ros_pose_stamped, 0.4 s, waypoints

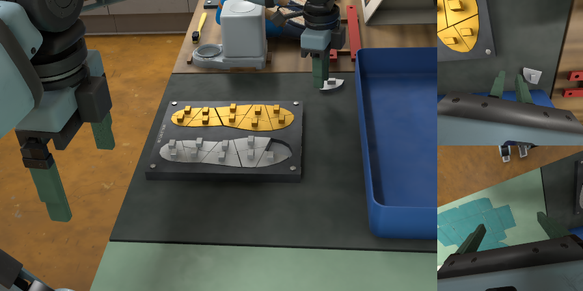R 424 -145 299, 0 0 -100, 0 100 0, 110. L 621 480 57, 2 -1 -100, 20 98 -1, 23. Base. Camera 715 -590 695, -23 77 -60, 97 23 -9
right_pose: {position: {x: 0.4237, y: -0.1447, z: 0.2990}, orientation: {x: 0.000, y: 1.000, z: 0.000, w: 0.000}}
right_gripper: {position: 0.1100}
left_pose: {position: {x: 0.6211, y: 0.4803, z: 0.0566}, orientation: {x: 0.102, y: 0.995, z: -0.004, w: 0.009}}
left_gripper: {position: 0.0229}
base: {forward: 0.0000, left: 0.0000, turn_left: 0.000}

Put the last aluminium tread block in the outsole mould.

right_pose: {position: {x: 0.4239, y: -0.1447, z: 0.2989}, orientation: {x: 0.000, y: 1.000, z: 0.000, w: 0.000}}
left_pose: {position: {x: 0.6381, y: 0.5374, z: 0.0400}, orientation: {x: -0.056, y: 0.998, z: 0.001, w: 0.000}}
